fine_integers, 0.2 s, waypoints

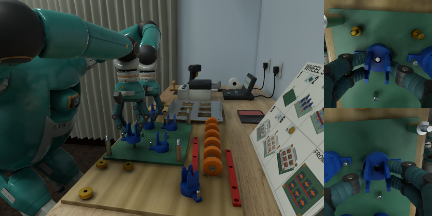R 437 -89 841, -1 1 -100, -100 0 1, 23, tips 0 -21 145, 12 19 146, -12 19 146. L 438 82 816, -3 -1 -100, 100 0 -3, 24, tips 0 21 145, 12 -21 146, -12 -21 146. Base. Camera 669 -655 1083, -22 93 -29, 97 22 -4
43718,-8928,84129,-22198,22182,187,2317,0,-2121,14475,1152,1890,14601,-1151,1922,14587,43847,8151,81635,-22073,-22147,398,2438,0,2056,14481,1151,-2097,14623,-1152,-2088,14633,0,0,0

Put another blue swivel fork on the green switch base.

43719,-8928,83431,-22157,22357,229,852,0,-116,13675,1152,190,13997,-1152,321,13988,43915,8251,82036,-22058,-22151,405,2809,0,2302,14473,1152,-2355,14620,-1152,-2344,14629,5,19,0
